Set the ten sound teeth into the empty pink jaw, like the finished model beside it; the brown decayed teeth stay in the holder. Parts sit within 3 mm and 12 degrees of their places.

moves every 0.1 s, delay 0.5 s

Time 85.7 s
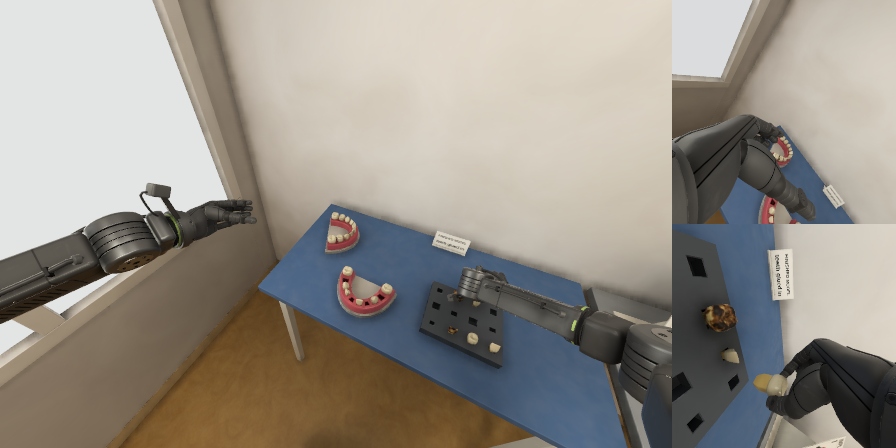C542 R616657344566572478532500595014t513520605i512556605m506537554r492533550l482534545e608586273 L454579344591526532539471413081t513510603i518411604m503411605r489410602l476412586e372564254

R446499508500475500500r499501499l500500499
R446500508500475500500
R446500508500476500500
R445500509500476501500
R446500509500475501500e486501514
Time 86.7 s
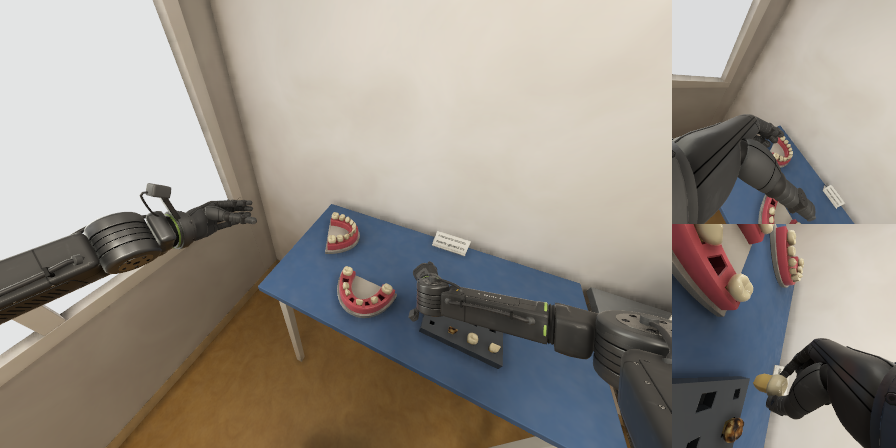C542 R569654354565571527461500592015t513520605i512556605m506537553r491535547l482535543e603587278 L454579344591526532539471413081t513510603i518411604m503411605r489410602l476412586e373564254

R448499509500476501500e479496518
R448499509500476501500
R448499510500476501500
R449500510500475500500
R451500509500475500500
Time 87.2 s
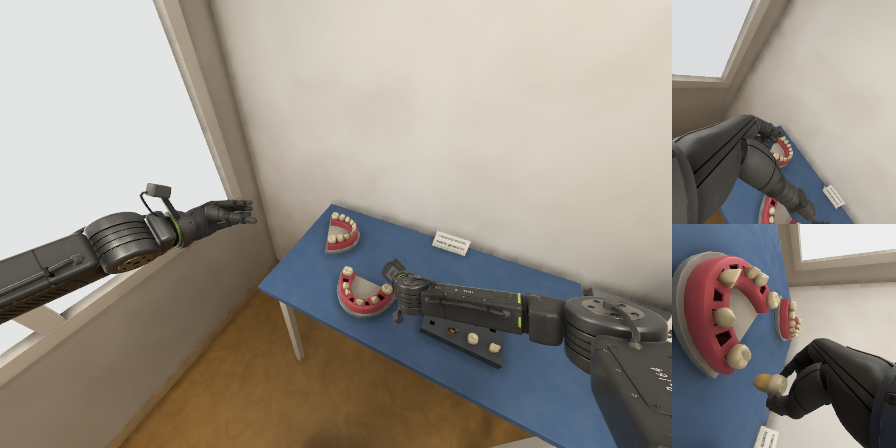C542 R546654359551571548430501572015t513520605i512556605m506537553r491535547l482535543e597587284 L454579344591526532539471413081t513510603i518411604m503411605r489410602l476412586e373564254

R457502508501476500500
R463503506500477501500
R473505505500482501500
R482504503500487501500
R491504501
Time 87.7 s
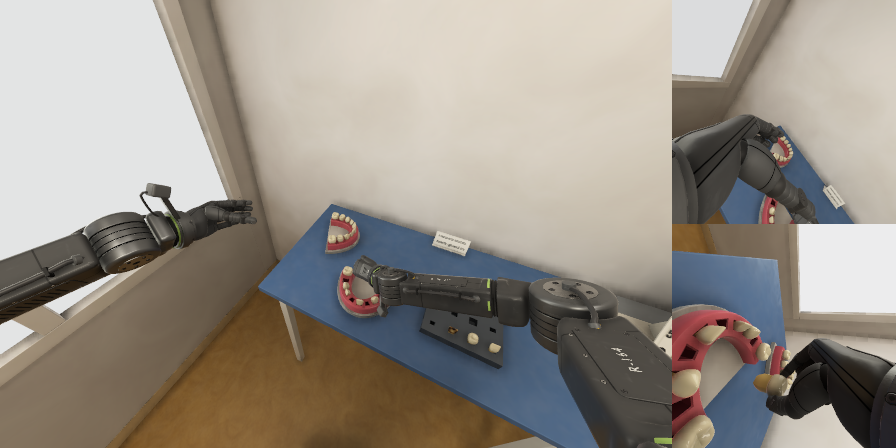C542 R522654364530572563409501542015t513520605i512556605m506537553r491535547l482535543e587586291 L454579344591526532539471413081t513510603i518411604m503411605r489410602l476412586e373564254

hold
R500500498500499500500
hold
hold
R502504500499500499500
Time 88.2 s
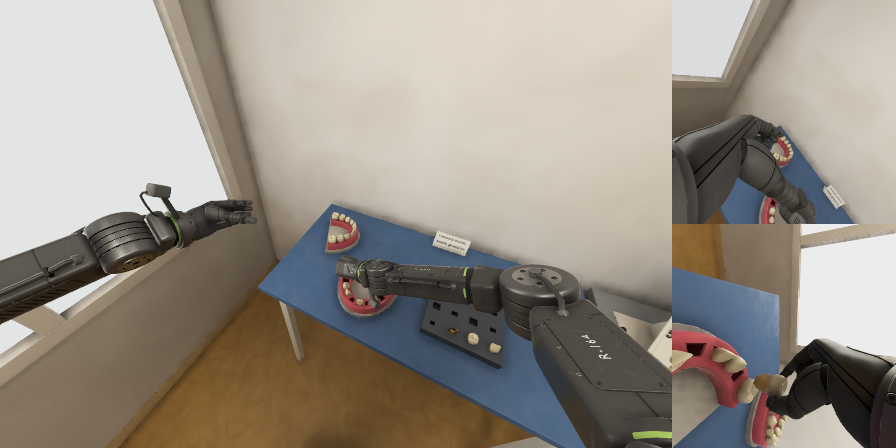C542 R508656367511571569401500516015t513520605i512556605m506537553r491535547l482535543e578585296 L454579344591526532539471413081t513510603i518411604m503411605r489410602l476412586e373563253

R502510500499500498500
R501515500499500498500
R501518499499500498500
R501518499499501498500
R501517499
R501516498
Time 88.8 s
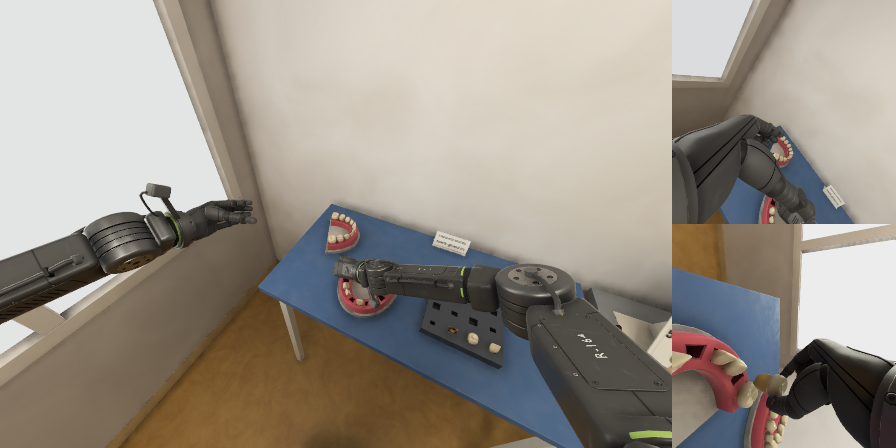C542 R507657367511572569401501514015t513520605i512556605m506537553r491535547l482535543e577585297 L454579344591526532539471413081t513510603i518411604m503411605r489410602l476412586e373564254

R501514498500500500500
R501511498
R501509499
R501506499
R501504499
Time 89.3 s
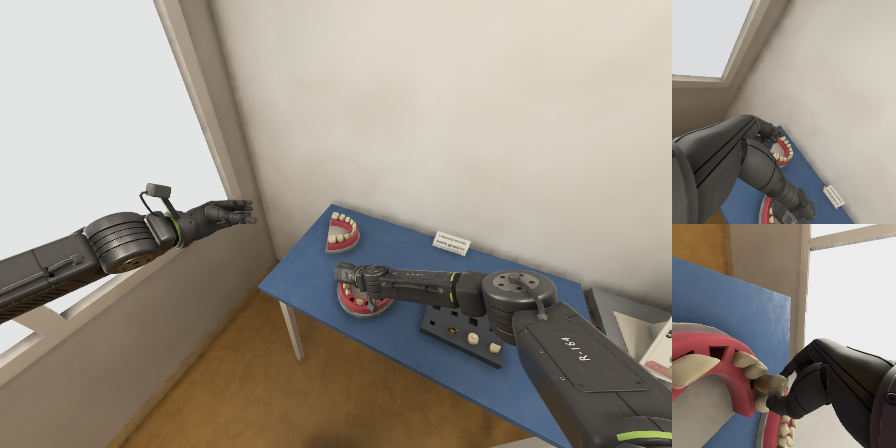C542 R507665367513572568401504515015t513520605i512556605m506537553r491535547l482535543e572588296 L454579344591526532539471413081t513510603i518411604m503411605r489410602l476412586e373564253

hold
R501500499
hold
hold
hold
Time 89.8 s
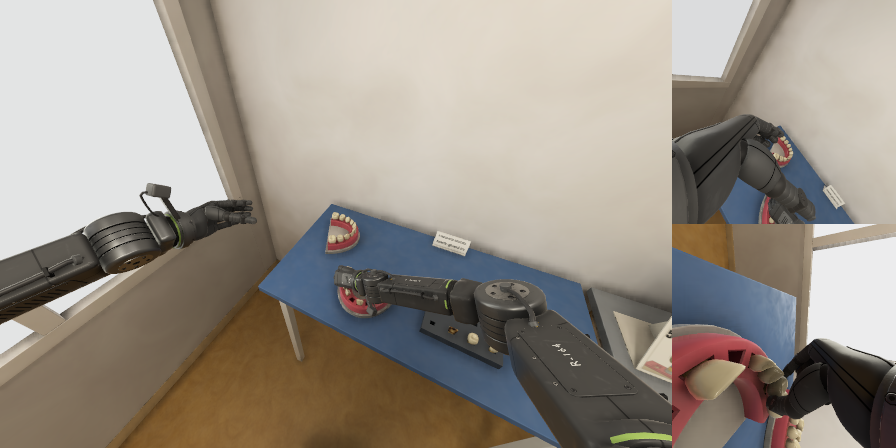C542 R508670367513572568401504515015t513520605i512556605m506537553r491535547l482535543e570593295 L454579344591526532539471413081t513510603i518411604m503411605r489410602l476412586e373564254

hold
R502499498
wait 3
R501498499t500508498i502491498r500501500
R501496499t500504499i501496499
Rt500499500i500501500r500499500
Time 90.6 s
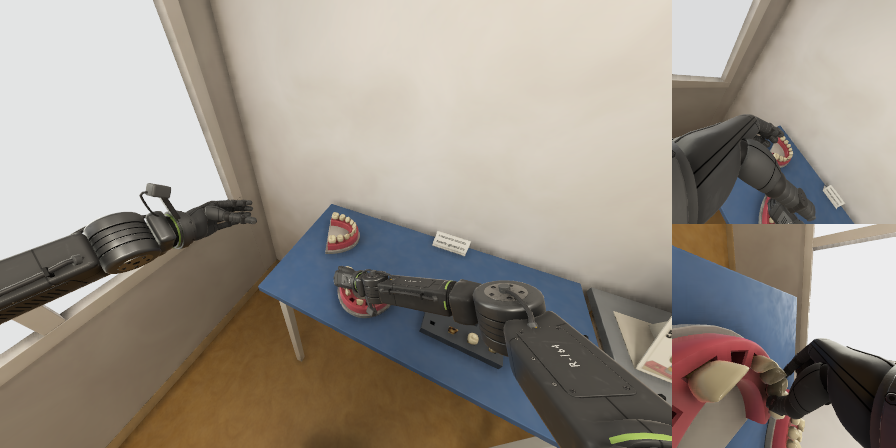C542 R508670367513572568401504515015t513520605i512556605m506537553r491535547l482535543e570593294 L454579344591526532539471413081t513510603i518411604m503411605r489410602l476412586e373564253

Rr500499500
Rt500498500i500501500
Rt500498500i500502500
Rt500496500i500504500
Rt500495500i500507500m500499504r500500501l500499501
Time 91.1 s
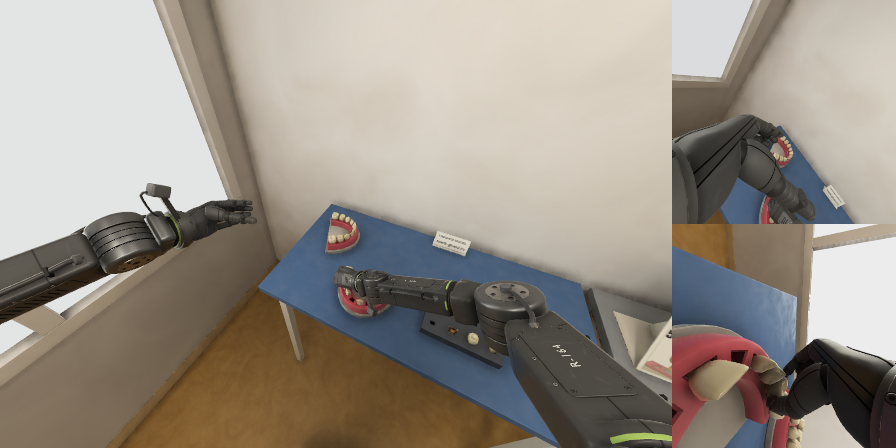C542 R508670367513572568401504515015t513520605i513557605m506537553r491536547l482535543e570593294 L454579344591526532539471413081t513510603i518411604m503411605r489410602l476412586e373564253

Rt500497500i500505500m500500505r500499505l500499504
Rm500500505r500499504
R501498499m499500505l501499505
R501491498t500494500i500506500m499500504r500500504
R502482498t500493500i500507500m500500503l501499503
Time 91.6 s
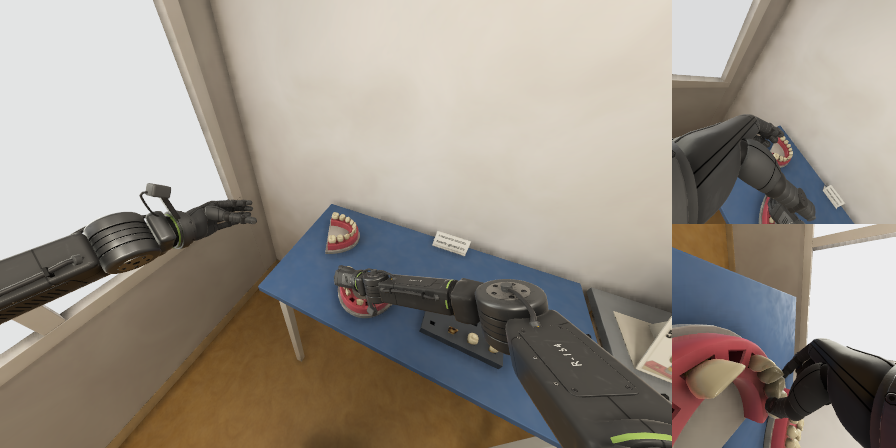C542 R508669367513572568401504515020t513517605i512560606m506537553r492535547l482535542e571592295 L454579344591526532539471413081t513510603i518411604m503411605r489410602l476412586e373564254

R510475494500498500500
R521473489500496500500r500500502l500500501e529471503
R536479481500492499500t500499500e541471496
R547487475499488498500e546475489
R555494471499484497500e548478483
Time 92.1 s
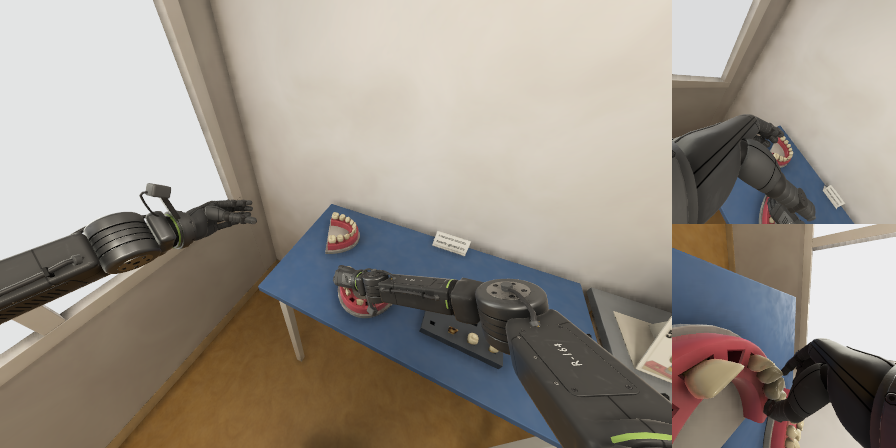C542 R508669367513572568401504515027t513512605i512566606m505537561r492534552l482533548e571592295 L454579344591526532539471413081t513510603i518411604m503411605r489410602l476412586e373564254

R559498469499480496500
R560500469500477496500
R560500469500476496500
R560501469500476496500
R560500469500476496500
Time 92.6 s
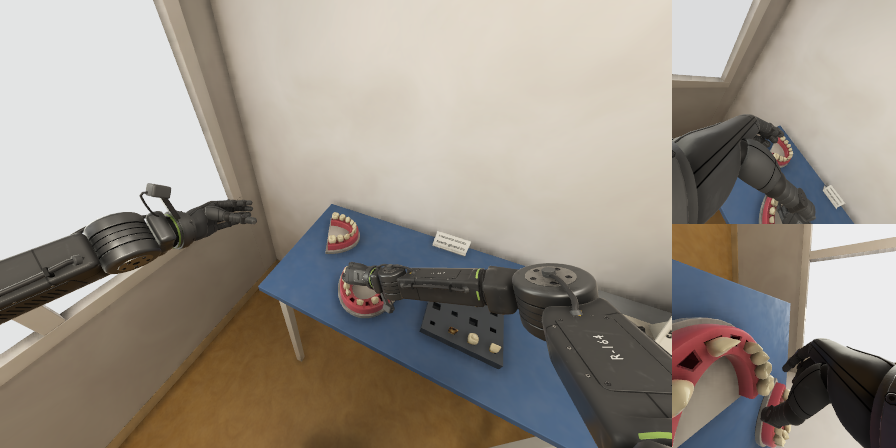C542 R517660362509572569400505507035t513507605i512572606m505537562r492534556l482533550e584582294 L454579344591526532539471413081t513510603i518411604m503411605r489410602l476412586e373564253

R560500469500476495500
R560500469500476495500
R560501469501475495500
R560501469501475496500e518500478
R560500470502475496500
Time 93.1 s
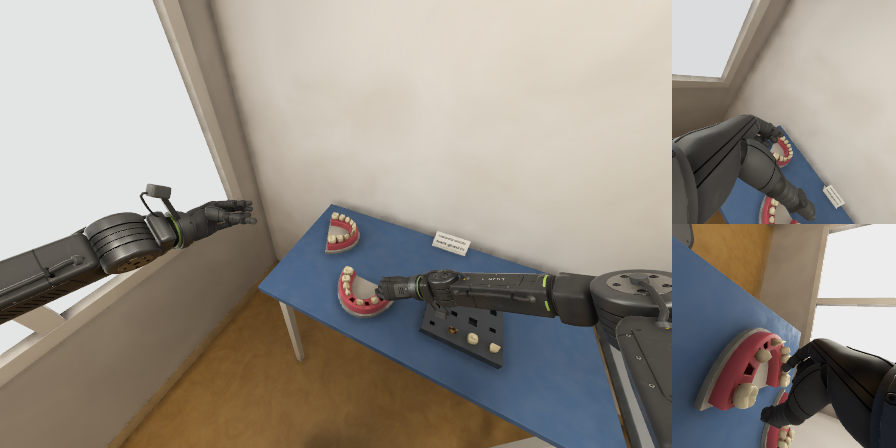C542 R541659350491572569404511476035t513507605i512572606m505537562r492534556l482533550e602574285 L454579344591526532539471413081t513510603i518411604m503411605r489410602l476412586e373564254

R560501470502476496500
R560502469502476496500
R558505470502477496500
R553509473502479497500e503513490
R546515477502483498500e498516496
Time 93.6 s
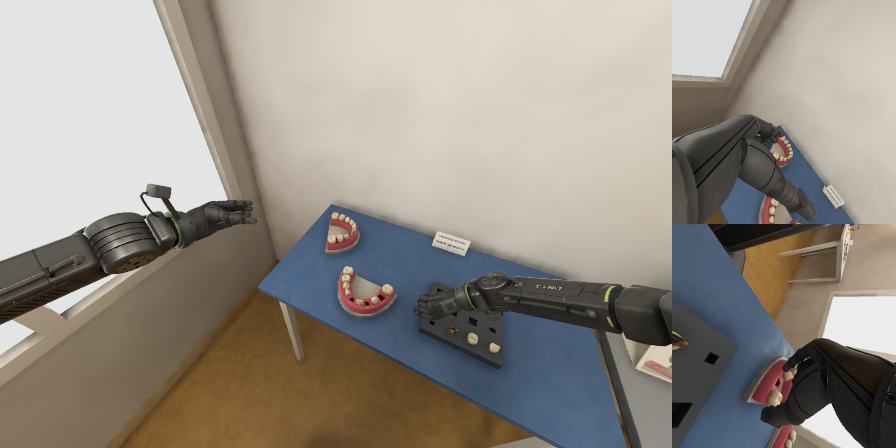C542 R565659337472572563419518444035t513507605i512572606m505537562r492534556l482533550e613569275 L454579344591526532539471413081t513510603i518411604m503411605r489410602l476412586e373564254

R533519482501488498500
R520520488501492498500
R509514494
R504507497500498499500
hold
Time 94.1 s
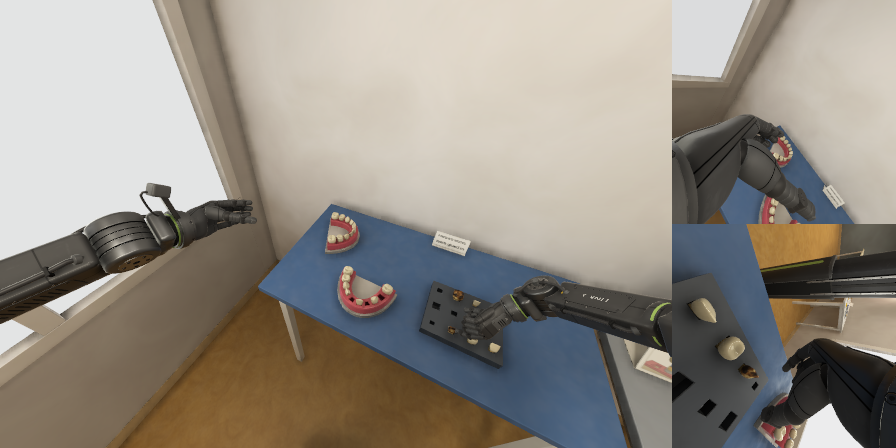C542 R589661325455571554444524421035t513507605i512572606m505537562r492534556l482533550e617570268 L454579344591526532539471413081t513510603i518411604m503411605r489410602l476412586e373564254

hold
hold
R499506499t500505500i500496500
R499512499
R498517499i500496500
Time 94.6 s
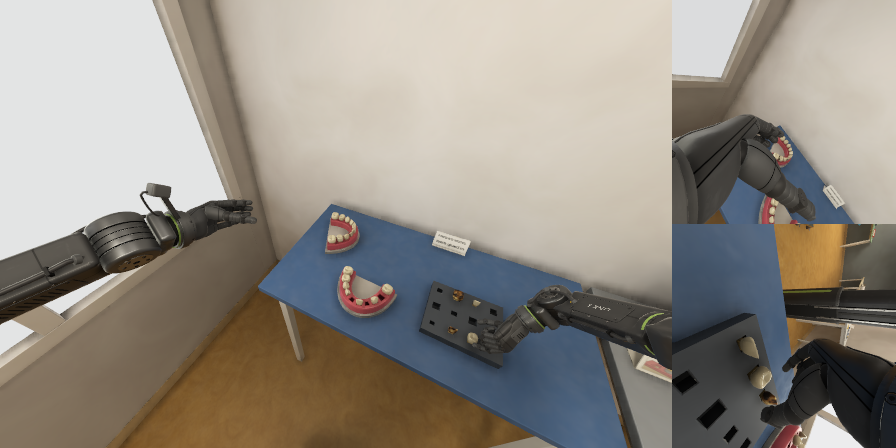C542 R598667320450572549454526415035t513507605i512572606m505537562r492534556l482533550e615576269 L454579344591526532539471413081t513510603i518411604m503411605r489410602l476412586e372564254

R498516498t500504500i500495500
R499512498t500504500i500495500
R499508499i500495500
R500504499t500504500i500494500
Rt500504500i500494500
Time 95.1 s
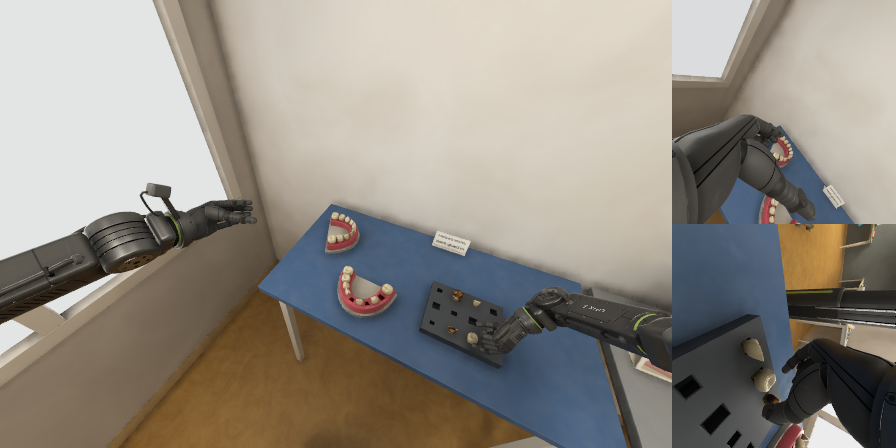C542 R598670320450572548455526415030t513511605i512568606m505537562r492534556l482533550e614578270 L454579344591526532539471413081t513510603i518411604m503411605r489410602l476412586e372564254

Rt500504500i500494500
Rt500505500i500493500
Rt500505500i501493500
Rt500502499i501496499
Rt500506498i501492497m500500499r500500499l500500499
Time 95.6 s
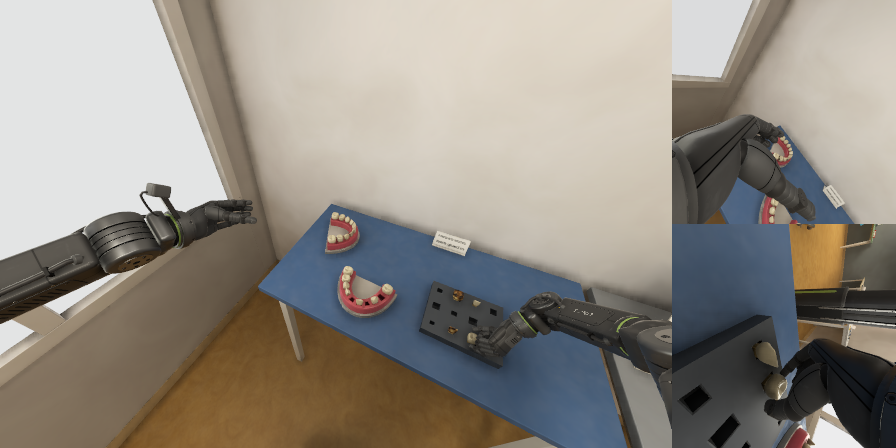C542 R598675320450572548455526415021t513516605i513561606m506537562r492534556l482533550e611582271 L454579344591526532539471413081t513510603i518411604m503411605r489410602l476412586e373564254

Rt500510498i501489497m500500497r500500497l501500498
Ri501490497
Rm500500497r500500497l501500498
R499500500t501509498m500500497l501500498
Rr500500498
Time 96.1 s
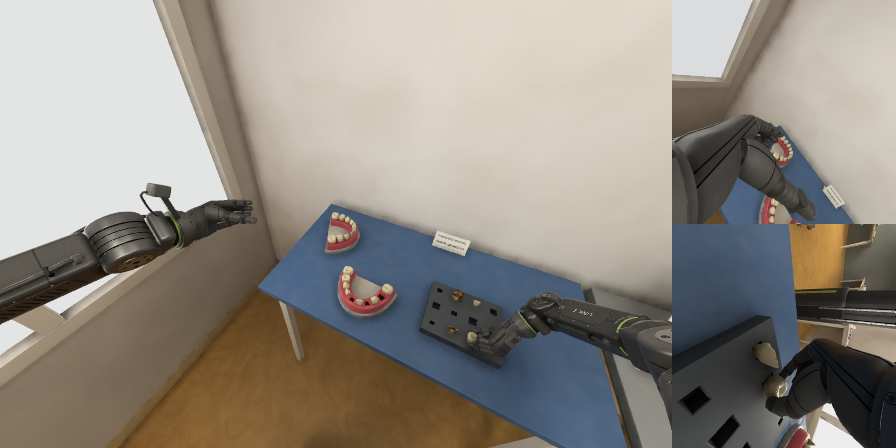C542 R598675320450572548455526415016t513518605i513556606m506537562r492534556l482533550e611582271 L454579344591526532539471413081t513510603i518411604m503411605r489410602l476412586e373564254

Rm500500497r500500498l500500498
hold
Rm500500498r500500498l500500498
Rm500500498r500501498
R500495499
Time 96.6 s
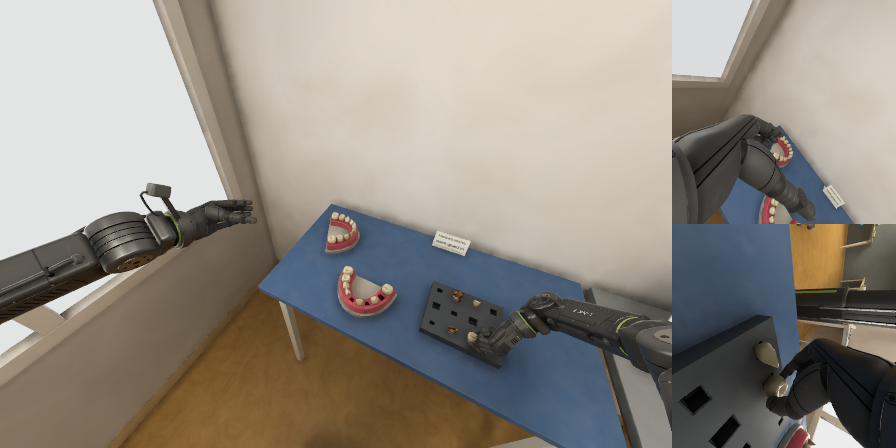C542 R598675320450572548455526415015t513519604i512556605m506537557r492533552l483533547e611582271 L454579344591526532539471413081t513510603i518411604m503411605r489410602l476412586e373564254

R500488499
R499479499
R499472499500501500500t500509498m500501499r500501499l500501499
R497470500500505500500
R494470501500512500500
R488471503500518500500
R481473506500522500500r499501499l500501500
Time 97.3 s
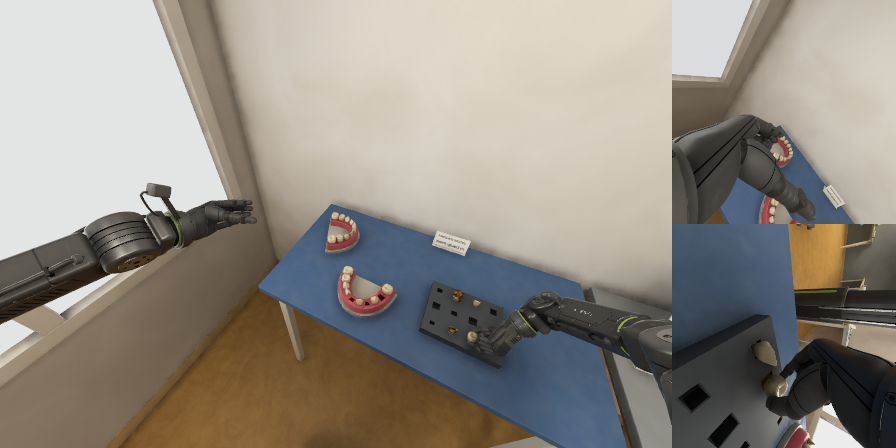C542 R598674320450572548455526415015t513519604i512556605m506537554r492534549l482533544e612581271 L454579344591526532539471413081t513510603i518411604m503411605r489410602l476412586e373564254

R475476509501524500500
R471480511501524501500
R468485513501524501500e504488495
R467491514500524501500
R465495515500525500500
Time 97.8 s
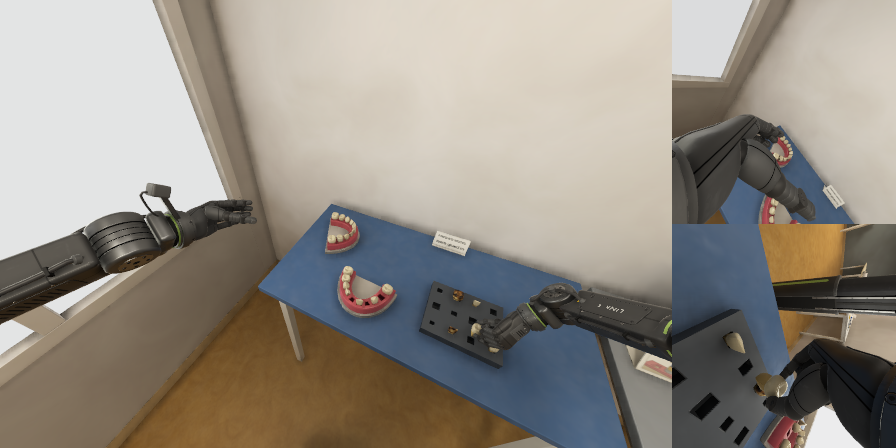C542 R596662321457572554445526421015t513519604i512556605m506538553r492535548l482534543e619571264 L454579344591526532539471413081t513510603i518411604m503411605r489410602l476412586e372564254

R465498514500525500500
R465499514501524500500
R464499515501524500500
R464499516501524500500
R464499516500524500500
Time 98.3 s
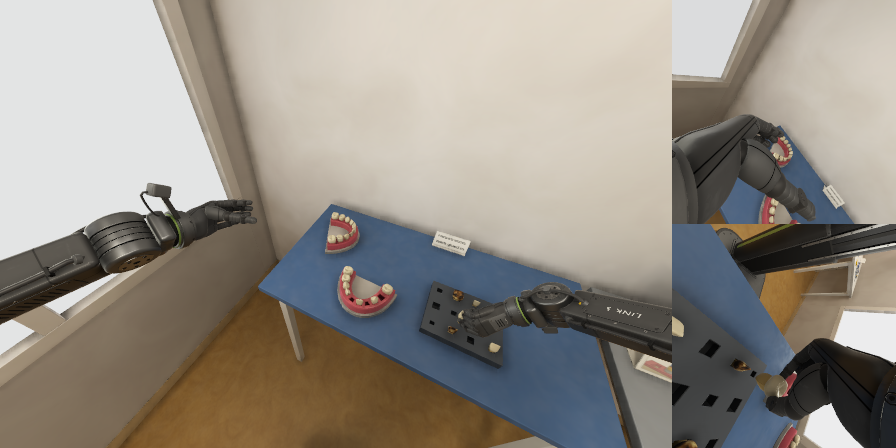C542 R585654327478572566421526445015t513519604i512556605m506538553r491536547l482535543e623565259 L454579344591526532539471413081t513510603i518411604m503411605r489410602l476412586e373564254

R465499516500524500500
R466498517501525500500e467489543
R466499517501525500500e468497537
R466499516501525500500e470505531
R466499516500524500500e469513528
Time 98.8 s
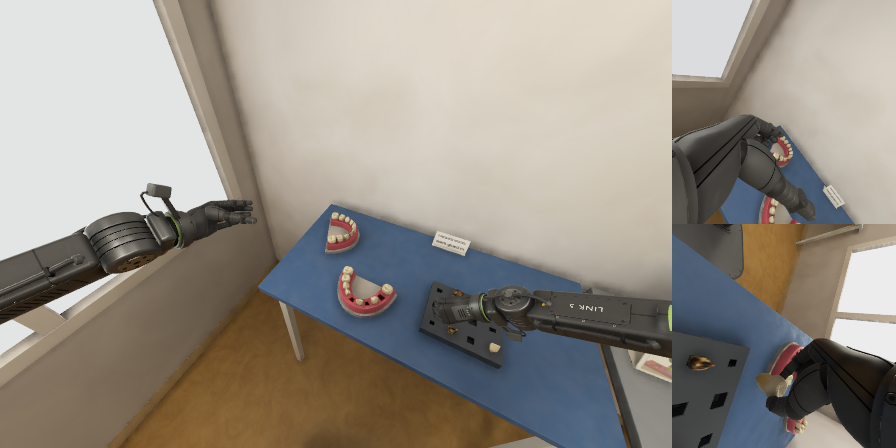C542 R571654334503572569406527477015t513519604i512556605m506538553r491536547l482535543e619561268 L454579344591526532539471413081t513510603i518411604m503411605r489410602l476412586e372564254

R466499516500524500500e471516524
R466500516500524500500e472523520
R467501515500525500500e472529517
R469501514500524500500e472532514
R473502513500524500500e469529514
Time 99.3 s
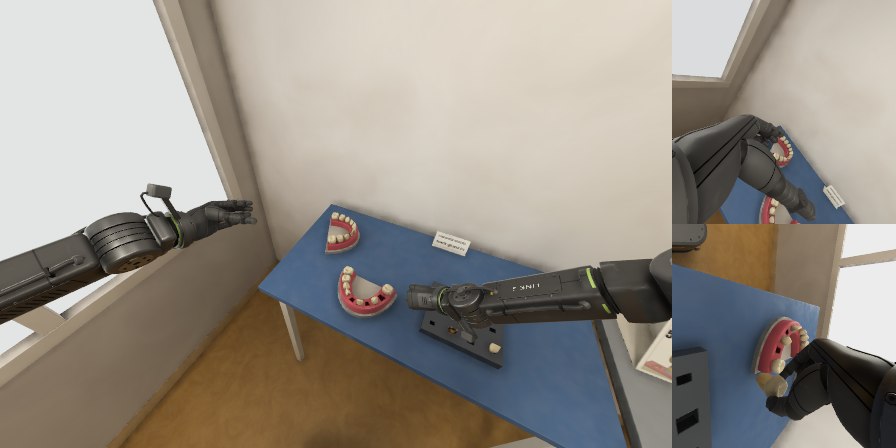C542 R557654341528572564404526513015t513519604i512556605m506538553r491536547l482535543e606558285 L454579344591526532539471413081t513510603i518411604m503411605r489410602l476412586e373564254

R477502511501524500500
R481503509501525500500
R485503508501522500500
R489504506500517500500
R493503504500511500500
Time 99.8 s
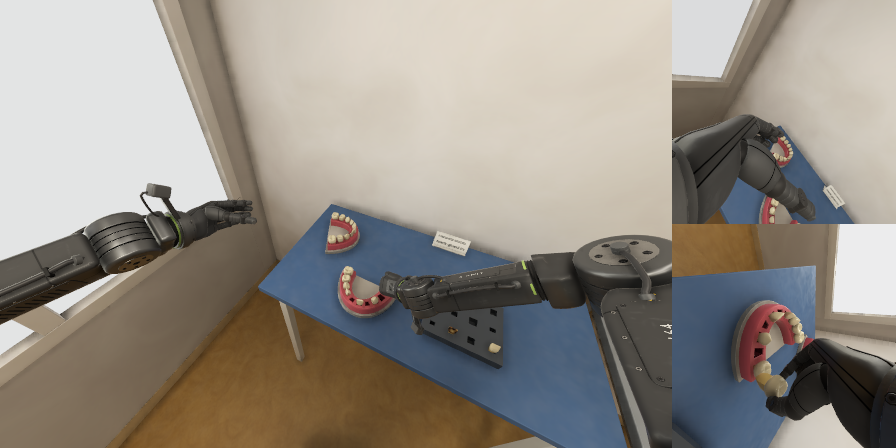C542 R544654347547572551414527543015t513519604i512556605m506538553r491536547l482535543e594567293 L454579344591526532539471413081t513510603i518411604m503411605r489410602l476412586e373564254

hold
R500500499501502500500
hold
hold
hold
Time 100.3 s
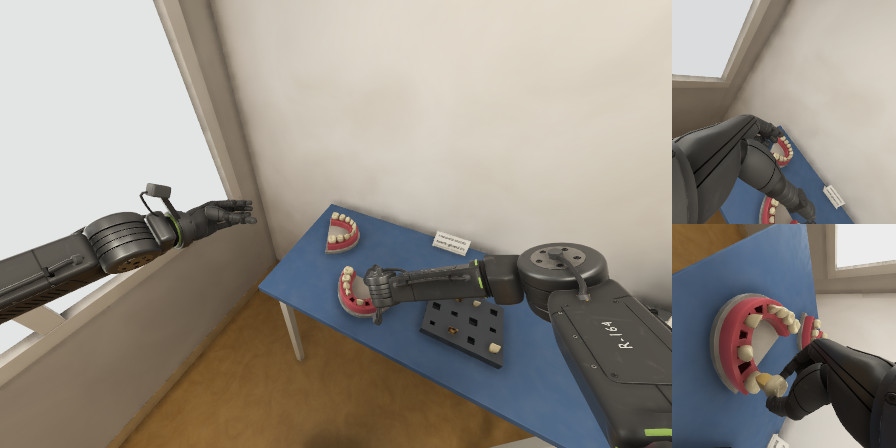C542 R535656352563572530435527571015t513519604i512556605m506538553r491536547l482535543e581575298 L454579344591526532539471413081t513510603i518411604m503411605r489410602l476412586e373564253

hold
hold
R502499499
hold
hold
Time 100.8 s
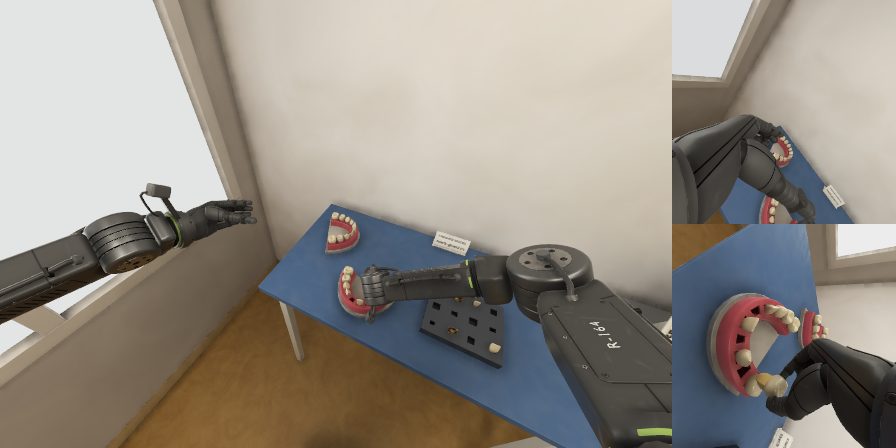C542 R534657352564572527439527575015t513519604i512556605m506538553r491536547l482535543e579576299 L454579344591526532539471413081t513510603i518411604m503411605r489410602l476412586e373564254

hold
R501504499499500500500
R501510500497500499500
R501515500496500499500
R501517500496500499500
R501518499
R501517499
R501516498e492508500
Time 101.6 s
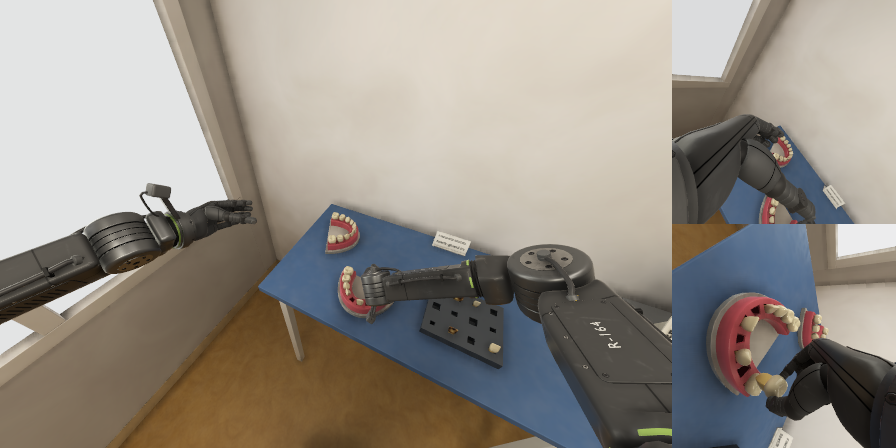C542 R535657352564572527439527575015t513519604i512556605m506538553r491536547l482535543e579576299 L454579344591526532539471413081t513510603i518411604m503411605r489410602l476412586e373564254

R501514498
R501511499
R501509499
R500507499
hold
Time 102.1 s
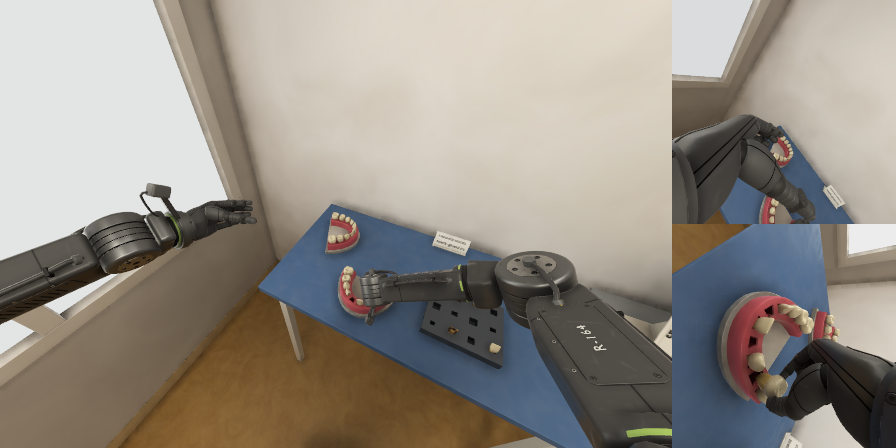C542 R535664352566572523440531573015t513519604i512556605m506538553r491536547l482535543e576580299 L454579344591526532539471413081t513510603i518411604m503411605r489410602l476412586e373564253

R501502499
hold
hold
hold
R501496499t499508498i501491498
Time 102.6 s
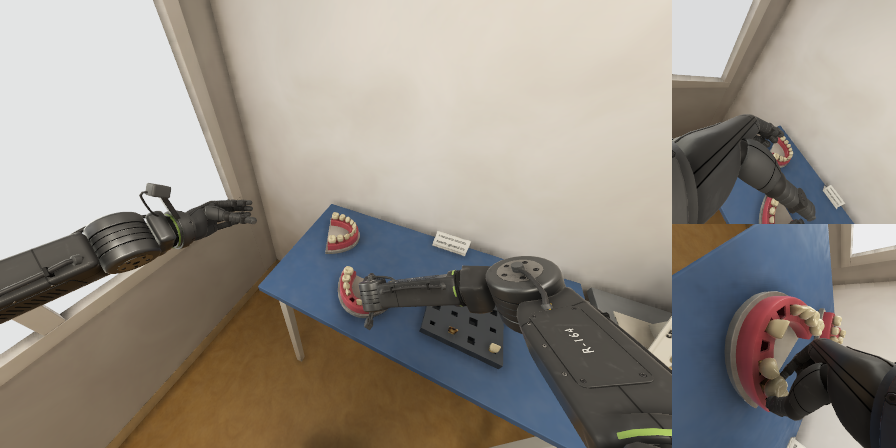C542 R535669352565572523439531573015t513519604i512556605m506538553r491536547l482535543e574583298 L454579344591526532539471413081t513510603i518411604m503411605r489410602l476412586e373563253

R501494499t500504499i501496499
R501494499t501500500i500501500
Rt501499500i500501500
Rt500498500i500501500
Rt500498500i500502500
Rt500496500i500504500
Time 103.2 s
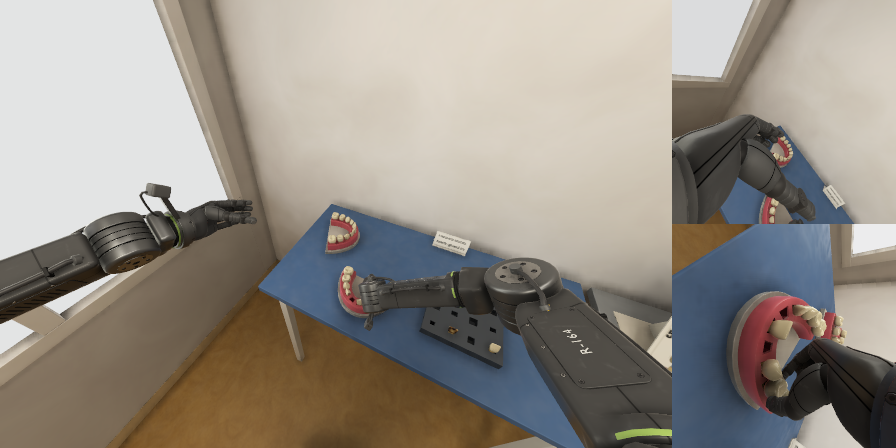C542 R535670352565572524439531573015t513519604i512556605m506538553r491536547l482535543e573583298 L454579344591526532539471413081t513510603i518411604m503411605r489410602l476412586e373564254

Rt500495500i500507500m500499504r500500501l500500501
Rt499497500i500506500m500498506r500498505l500499504
R501495499t499499500i500503500m500498506r500499504
R501486499t500501500m499500505l500499502
R507479499500502500500m499501504r500499503l500500501
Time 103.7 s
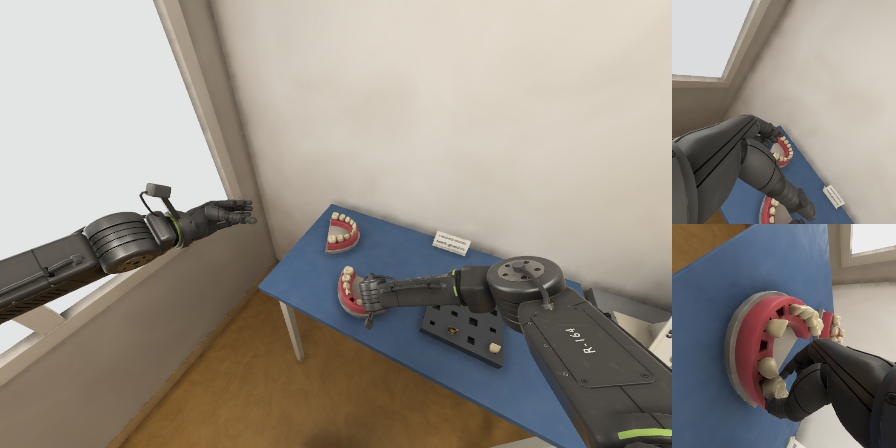C542 R535668352565572524439531573019t513517604i512558605m506538553r491536547l482535543e574583298 L454579344591526532539471413081t513510603i518411604m503411605r489410602l476412586e373564254

R517477498501506501500l501500501
R530480498502511503500r500499503
R540486498503516504500l500500501e526490492
R549491498503520505500l500500501e527493490
R554496498504523505500l500500501e527495488
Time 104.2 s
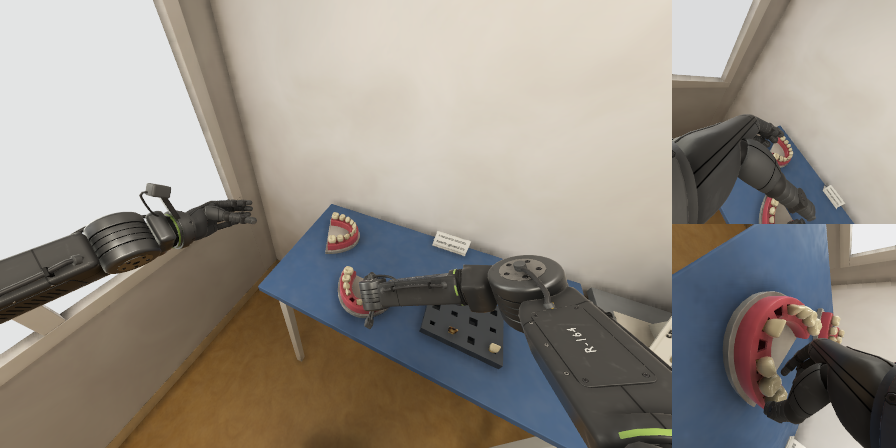C542 R535667352565572524439531573025t512513604i512565605m505536559r491535551l481533547e575582298 L454579344591526532539471413081t513510603i518411604m503411605r489410602l476412586e373564253

R556498498504524505500
R556499498505524504500l501500501
R556499497505523504500r500500501
R557499497506523503500
R558499497506524503500e520499485
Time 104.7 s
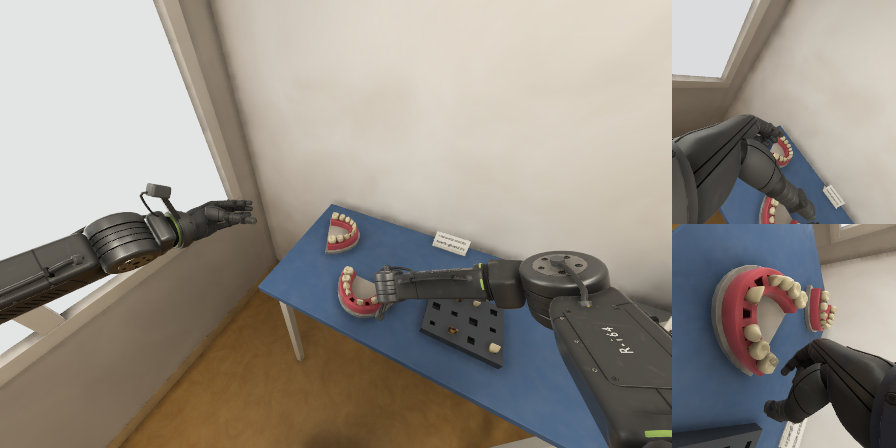C542 R547660352566574515451527583024t513514604i512565605m505537562r491533555l482533548e584577296 L454579344591526532539471413081t513510603i518411604m503411605r489410602l476412586e373564254

R557499497506524503500e517499487
R556499497506524503500e515499488
R556500497506523502500e514501487
R556501497507523501500e511503489
R555504497507523501500e508505490
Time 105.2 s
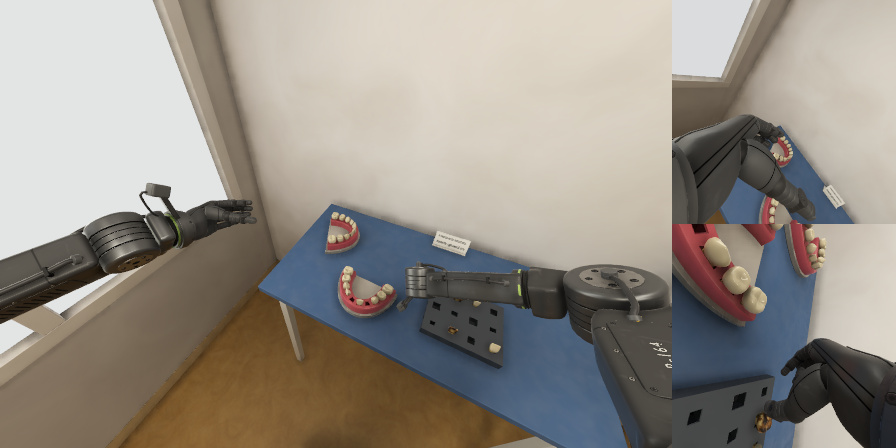C542 R571659350562578497481518597024t513514604i512565605m505537562r491533556l482533549e596577289 L454579344591526532539471413081t513510603i518411604m503411605r489410602l476412586e373563254

R550509497507523501500e502507495
R542514497506522500500
R531517498505519500500
R519518498504514499500
R510514499503508499500
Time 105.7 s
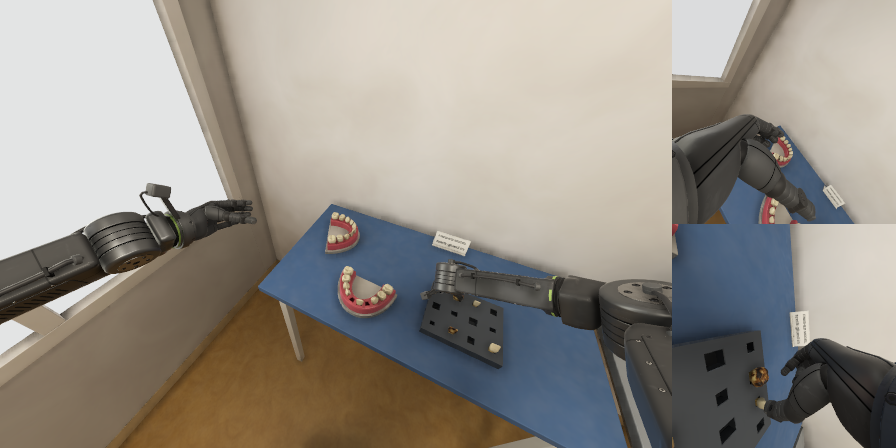C542 R595660349556582484516509598024t513514604i512565605m505537562r491533556l482533550e603577283 L454579344591526532539471413081t513510603i518411604m503411605r489410602l476412586e373564254

hold
hold
hold
hold
hold
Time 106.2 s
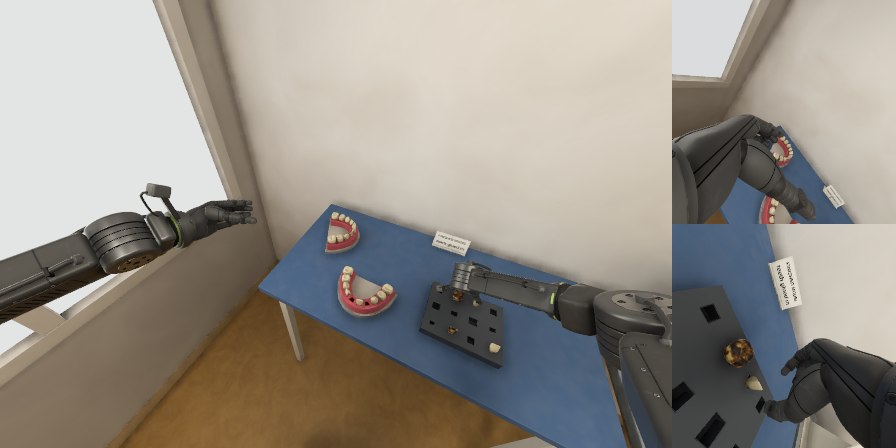C542 R611666348548584474545501589024t513514604i512565605m505537562r491533556l482533550e602581282 L454579344591526532539471413081t513510603i518411604m503411605r489410602l476412586e373564254

hold
hold
R499499499
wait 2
R500507499t500505500i500494500
R500514500500500501500
R501518500i500494500
R501517500t500504500i500494500
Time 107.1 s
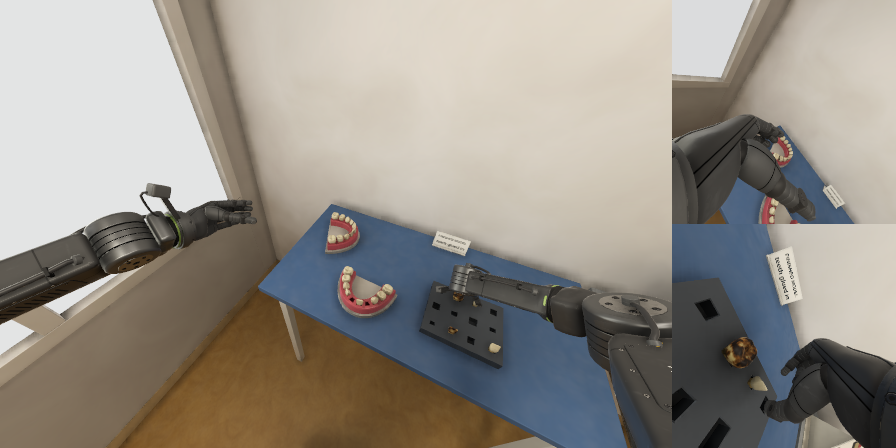C542 R612668348548584474547500588024t513514604i512565605m505537562r491533556l482533550e601583283 L454579344591526532539471413081t513510603i518411604m503411605r489410602l476412586e373564254

R500513499t500504500i500494500
R500509499i500494500
Rt500504500i501494500
R500502499t500504500i501494500
Rt500504500i501494500
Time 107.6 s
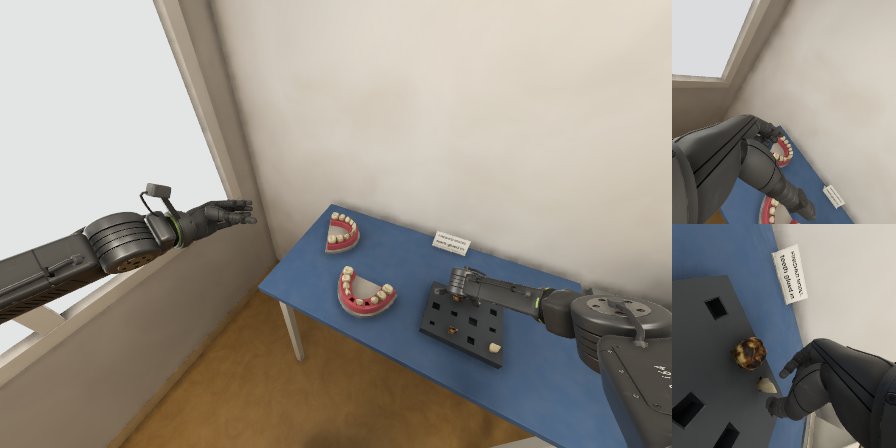C542 R612672349548584474548500588017t513518604i513559606m505537562r491533556l482533550e598585283 L454579344591526532539471413081t513510603i518411604m503411605r489410602l476412586e373564254

Rt499504500i500495500
Rt500501500i500496499
Rt501505498i501492497m500500499r500501499
Rt501509497i502489495m501500497r500500497l500500498
R500498498i502490496
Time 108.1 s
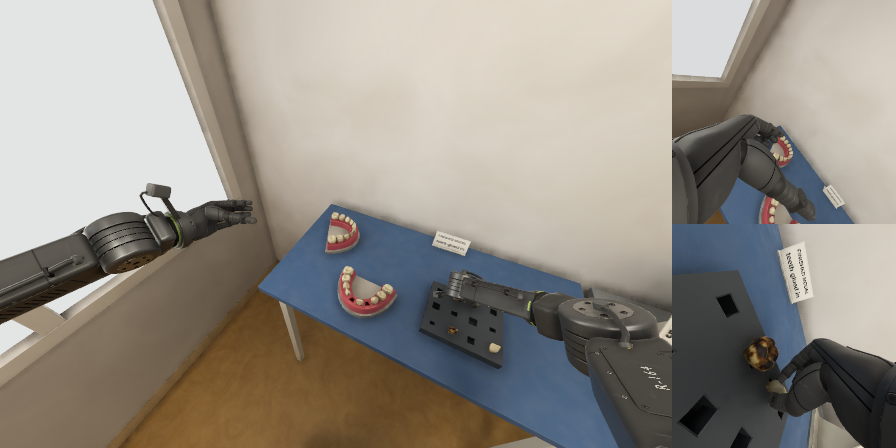C542 R612675349548584474547500588007t513524604i514550606m505537562r491533556l482533550e596588284 L454579344591526532539471413081t513510603i518411604m503411605r489410602l476412586e373564254

R500492498m500500497
R500483499m500500497r500500498l501500498
R499472499r500500498
R495463498500499500500m500500497r500500498l500500498e516477499
R484457498500497500500
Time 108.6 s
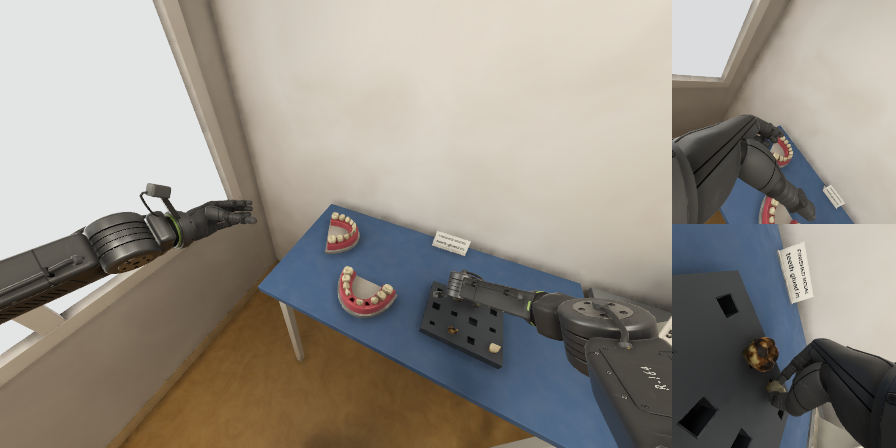C542 R612675349548584474547500588005t513525604i513548605m505537560r491534554l482533548e596588284 L454579344591526532539471413081t513510603i518411604m503411605r489410602l476412586e373564253

R470457498500495500500m500500498r500500498l500500498
R454466498500493500500m500500498r500500498
R442477497500490500500
R435488497500488500500e485494516
R432495497500486499500m500501499r500501499l500501499e478492522
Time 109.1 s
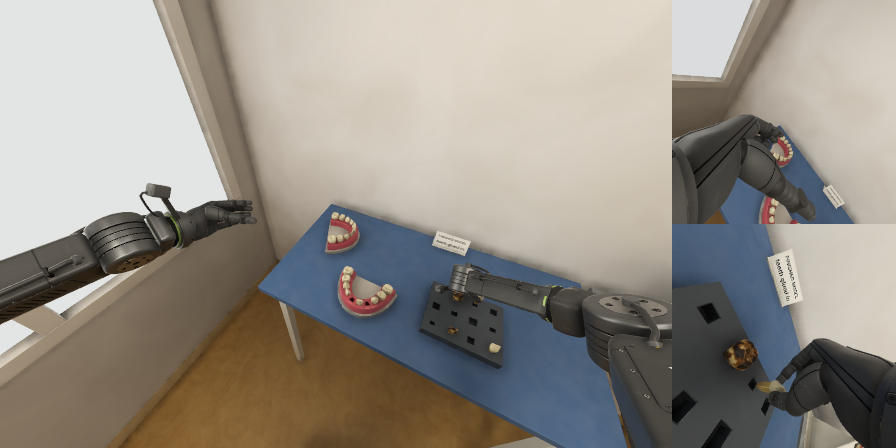C542 R611666349548584475547500588005t513525604i514548605m505537556r492533551l482533546e601583283 L454579344591526532539471413081t513510603i518411604m503411605r489410602l476412586e373564254

R432498497499486499500e471489527
R432500496499485500500e468494526
R432499496499485500500e467493524
R432500495500485501500r500501499l500501499e463494524
R433500495500485500500e461497522
